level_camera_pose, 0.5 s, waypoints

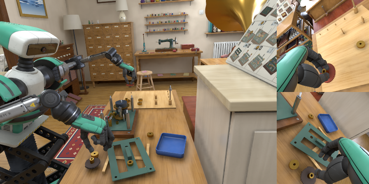R -152 362 510, 2 100 -1, 96 -2 26, 29, tips 15 25 125, 23 69 125, 6 69 126, -10 40 66, -21 39 60. L -75 337 1166, 0 100 0, -99 0 -11, 4, tips 15 -36 124, 24 -55 125, 6 -55 125, -10 -43 56, -22 -42 51. Base. Camera 435, -2 33 94, 100 6 0
R462591377502600499596498526029t500500500i500500500m500500500r500500500l500500500 L481584542500600500401500489004t500500500i500500500m500500500r500500500l500500500 B500500500

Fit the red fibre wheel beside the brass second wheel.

R483592383500600500597500525029i500500501l501500499 L480577512500600500400500504000t500487496i499506498m500508496l501501500
